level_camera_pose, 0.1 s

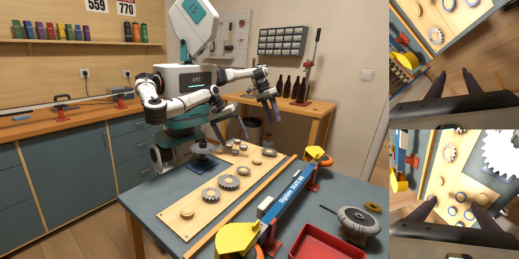R 194 404 903, 46 88 -12, -79 47 38, 109. L 432 349 1047, 33 89 -30, -27 39 88, 52. Base. Camera 481, 0 36 93, 100 0 0
R548601476546588488421547538109 L608587512533589470473539588052 B500500500

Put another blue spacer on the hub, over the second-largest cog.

R549603475536593490416537539069
